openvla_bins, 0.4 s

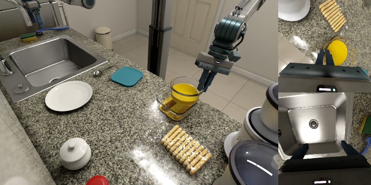R -584 -397 964, -1 74 67, -71 -48 52, 110. L 235 -17 624, -26 88 41, -97 -24 -9, 8. Camera 526, 1 -74 -67

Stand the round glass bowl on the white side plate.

128 128 128 128 128 128 255 117 126 130 128 128 128 0
